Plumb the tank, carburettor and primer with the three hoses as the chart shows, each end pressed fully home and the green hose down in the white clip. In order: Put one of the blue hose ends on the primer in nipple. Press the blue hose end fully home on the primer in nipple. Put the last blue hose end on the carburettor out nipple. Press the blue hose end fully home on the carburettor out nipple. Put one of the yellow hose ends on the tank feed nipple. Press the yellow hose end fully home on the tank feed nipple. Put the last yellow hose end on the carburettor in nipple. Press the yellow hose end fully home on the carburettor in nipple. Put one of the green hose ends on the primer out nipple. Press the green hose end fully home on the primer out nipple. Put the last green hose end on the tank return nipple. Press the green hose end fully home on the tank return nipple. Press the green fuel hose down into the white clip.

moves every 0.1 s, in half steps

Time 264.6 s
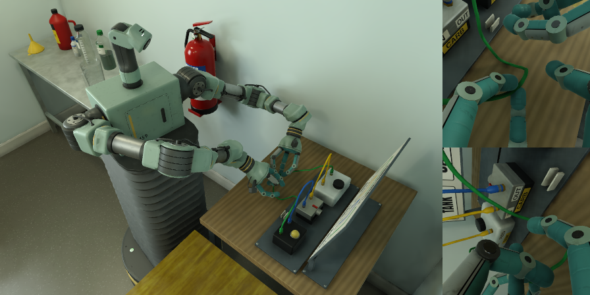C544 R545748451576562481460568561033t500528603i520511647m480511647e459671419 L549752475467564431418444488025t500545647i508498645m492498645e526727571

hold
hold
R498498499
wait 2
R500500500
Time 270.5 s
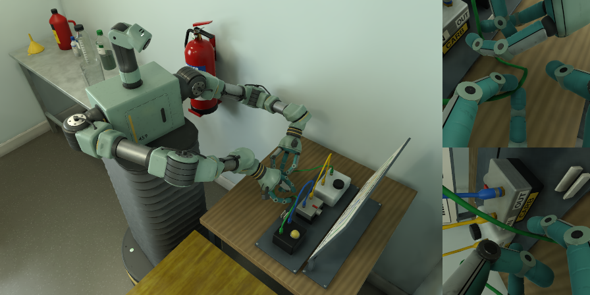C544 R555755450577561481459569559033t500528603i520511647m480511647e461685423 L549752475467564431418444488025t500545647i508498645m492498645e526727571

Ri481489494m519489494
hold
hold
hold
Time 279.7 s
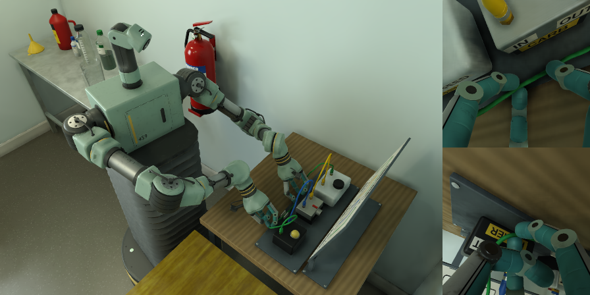C544 R533766425547580462562500578015t500528603i509502645m492503645e451695408 L567766463544583467437503422025t500545647i508500645m492500644e523745544

R502496509 L502496507
L499496504
hold
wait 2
Ri502503502m489509502
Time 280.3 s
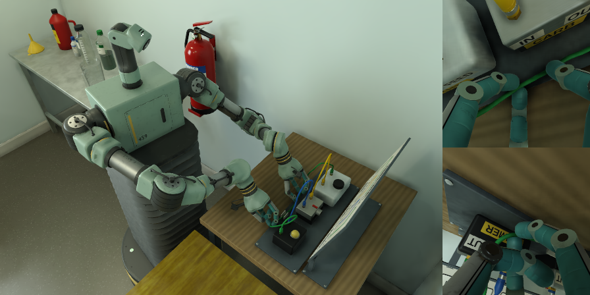C544 R534766426548580462562500578015t500528603i509502645m491502645e452695409 L567766464545583468438503422025t500545647i508500645m492500644e523744545

hold
hold
hold
Ri500501500
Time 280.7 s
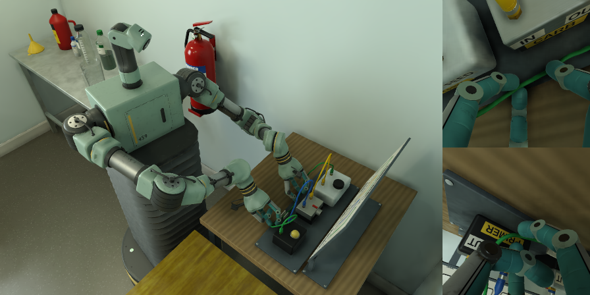C544 R533766426548580462562500578025t500528603i510505647m481511647e452695409 L568766464545583468438503422025t500545647i508500645m492500644e523744545

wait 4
R498496501
R495492505
R490488508
R485482510
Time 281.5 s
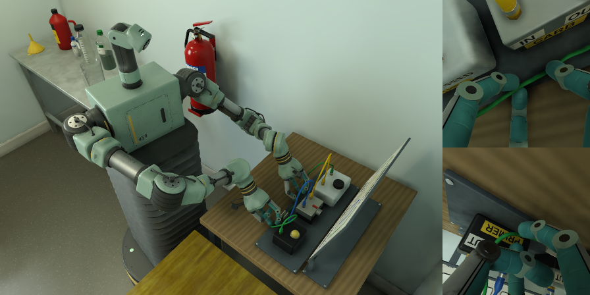C544 R533765427548580462562500578025t500528603i510506647m481511647e452694409 L568766464545583468438503422025t500545647i508500645m492500644e523744545

R475474516
R465466522
R453456527
R443448528
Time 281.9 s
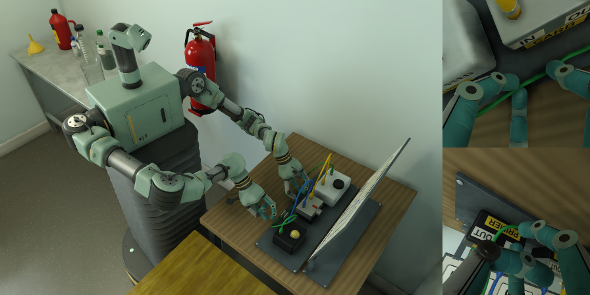C544 R528761430548579462562500578025t500528603i510506647m481511647e451690407 L568766464545583468438503422025t500545647i508500645m492500644e523744545

R431442527
R419436524e485438473
R408432517e481432470
R400428510
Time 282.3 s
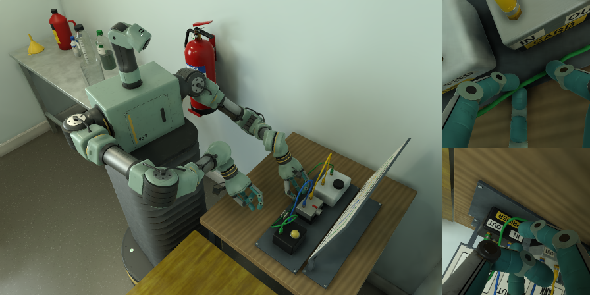C544 R516750434548579462562500578025t500528603i510506647m481511647e449680402 L568766464545583468438503422025t500545647i508500645m492500644e523744545

R395430505
R396430503e462452463
R408438502e467466470
R423448502e471476476
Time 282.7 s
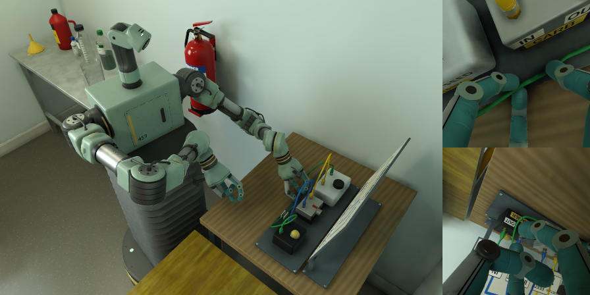C544 R498739435548579462562500578025t500528603i510506647m481511647e443670396 L567766464545583468438503422025t500545647i508500645m492500644e523744545

R444462501e480482482
R462474502
R479486501
R489494501
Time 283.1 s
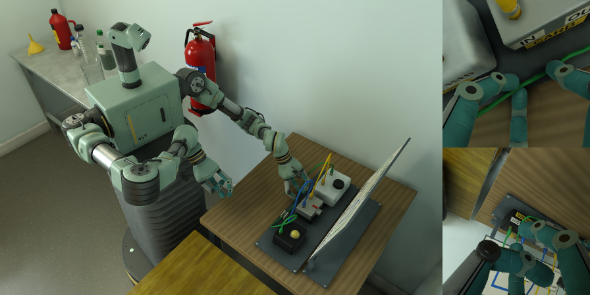C544 R491734435548579462562500578025t500528603i510506647m481511647e440667394 L568766464545583468438503422025t500545647i508499645m492500644e523744545

hold
hold
hold
Li508491502m500496502
Li512489502
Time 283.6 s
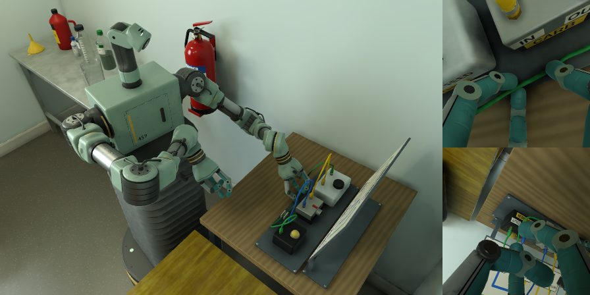C544 R491734435548579462562500578025t500528603i510506647m481511647e440667394 L567766464545583468438503422028t500545647i512497646m492497646e523744545

hold
hold
Li502498500
hold
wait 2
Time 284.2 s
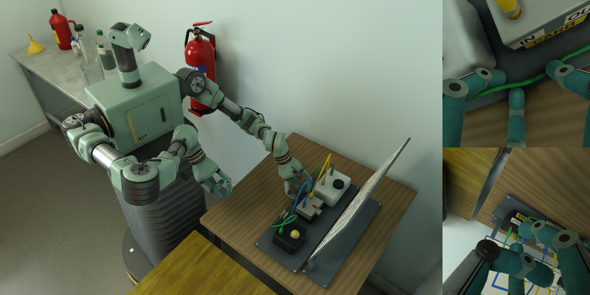C544 R491734435548579462562500578025t500528603i510506647m481511647e440667394 L568766464545583468438503422035t500545647i520489647m491496646e523744545

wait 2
L496494501
L495492503
L492488506
L489482509500502500500
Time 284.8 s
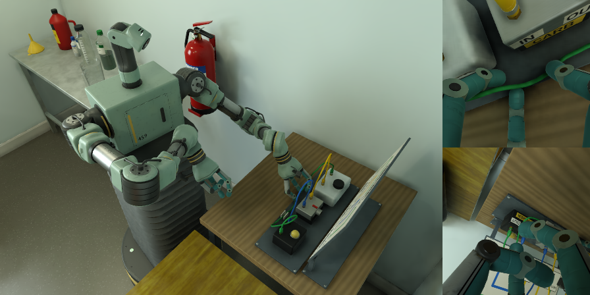C544 R491734435548579462562500578026t500528603i510506647m481511647e440667394 L567765464545583468438503422035t500545647i519489647m491496646e523744545

L482474514497504503500
L474464520494508507500
L468456527491514510500
L463452531488520513500
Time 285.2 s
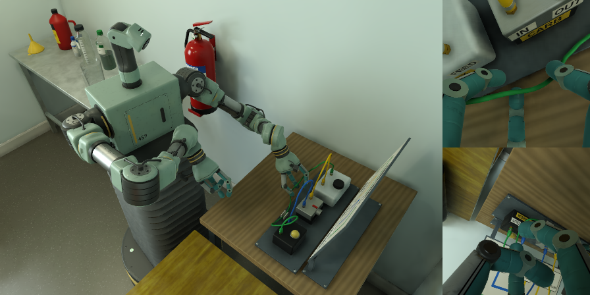C544 R491734435548579462562500578025t500528603i510506647m481511647e440667394 L563761467541584463434499424035t500545647i519489647m491496646e524741550

L458448532487526517500
L456448534484530521500
L458450532484530522500e506464564
L471464523487522517500
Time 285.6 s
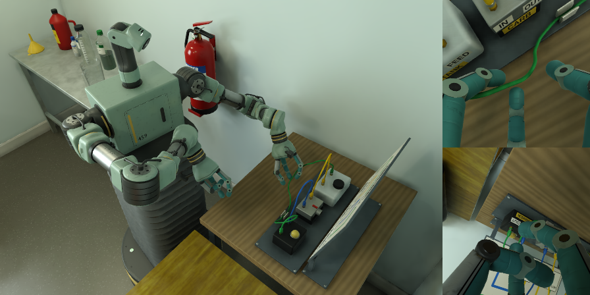C544 R491734435548579462562500578025t500528603i510506647m481511647e440667394 L556752472524584451424485437036t500545647i520489647m491496646e526734562

L484480512
hold
hold
hold
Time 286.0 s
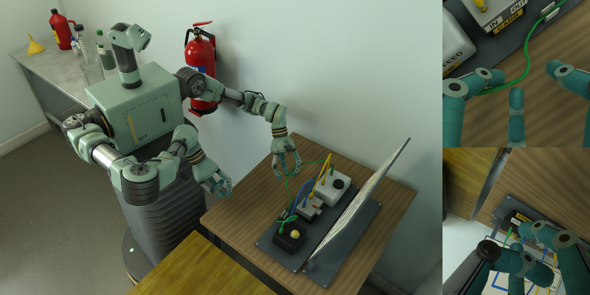C544 R491734435548579462562500578025t500528603i510506647m481511647e440667394 L554750473518583447422480441036t500545647i520489647m491496646e526733565

L495494503498502501500
L492490506497504503500
L486482513494510507500
L481476518491516510500
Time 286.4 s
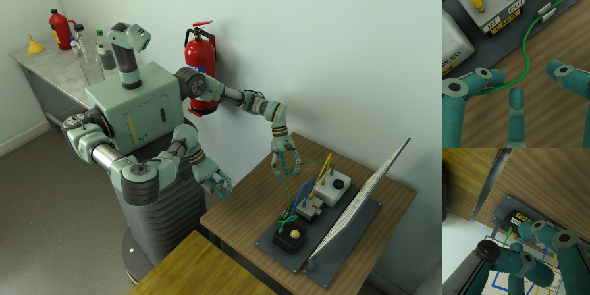C544 R491734435548579462562500578025t500528603i510506647m481511647e440667394 L553749474515582445421477444036t500545647i520489647m491496646e525732566

L473470522488520513500
L470466525487524517500
L468464527487526517500e492486529
L470466525487524517500
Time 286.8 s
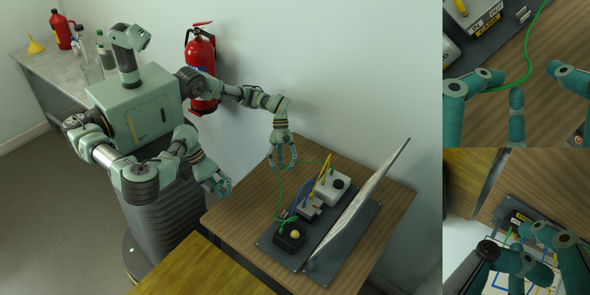C544 R491734435548579462562500578025t500528603i510506647m481511647e440667394 L549744478500579439417466456036t500545647i520488647m491496646e524729572

L473470522488522515500
L478474519488518513500
L482478514491514510500
L487482509494510507500
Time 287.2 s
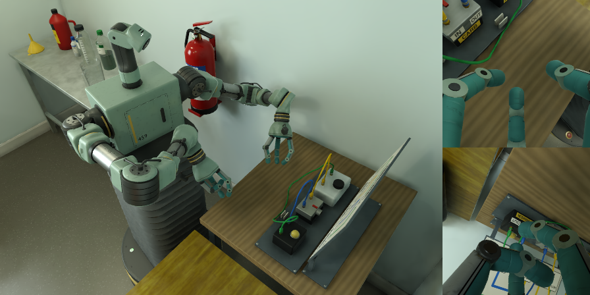C544 R491734435548579462562500578025t500528603i510506647m481511647e440667394 L544740481486574434415456469036t500545647i520489647m491496646e523728575

L490488506
L493494504499504502500
L495496503499502502500
hold
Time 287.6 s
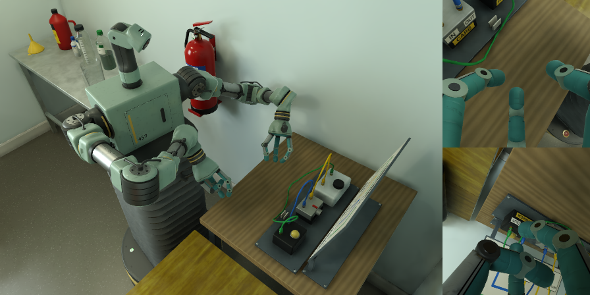C544 R491734435548579462562500578026t500528603i510506647m481511647e440667394 L543739482483573433416454472036t500545647i520489647m491496646e523727576

hold
hold
hold
Ri510506500
hold
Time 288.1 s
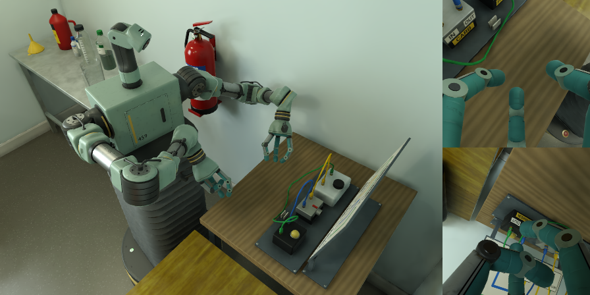C544 R491734435548579462562500578029t500528603i514508647m481511647e440667394 L544739482483572433416454472036t500545647i520489647m491496646e523727576

hold
hold
hold
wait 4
R502500501 L499500498501500496500
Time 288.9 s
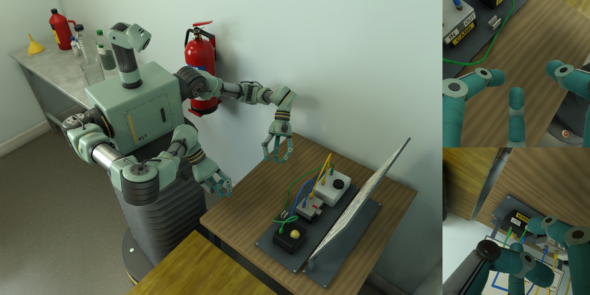C544 R491734435548579462562500578033t500528603i520512647m481511647e440667394 L544739482483572433416454472036t500545647i520489647m491496646e523727576

R510506501499498502500 L499502496502500494500
R525514500499494504500 L501508490503498488500
R541522501498492506500 L504514486506498485500
R558530501498490506500 L507522481508496477500e504518476
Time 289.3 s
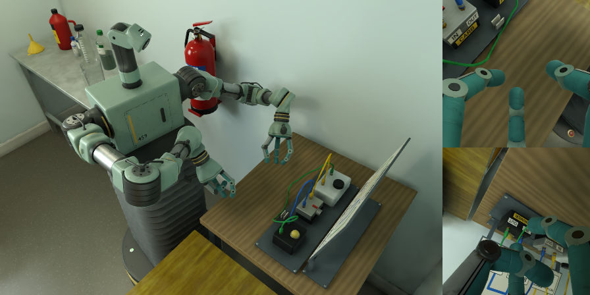C544 R495736435547580463560502580033t500528603i520512647m481511647e441669395 L544740481487574435413459471036t500545647i520489647m491496646e523728575

R572536501498488508500 L510528478512496472500e504522470
R581542499497486510500 L511530474511496468500
R585544500497484510500 L511532474513496468500
R585546500497484510500 L511534474513496468500
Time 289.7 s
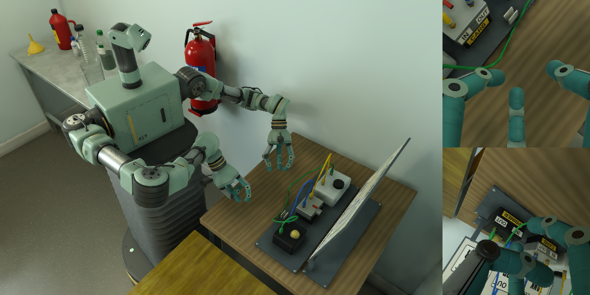C544 R508743435545582465554506584033t500528603i520512647m481511647e445676398 L547746476502580440409477467036t500545647i520489647m491496646e523731570

R584546502498484508500 L512534472513496466500
R584544502498484508500 L510532472511496466500e492540454
R581542501498484508500 L511530474511496468500e486544453
R570536500498486508500 L508526477510498472500
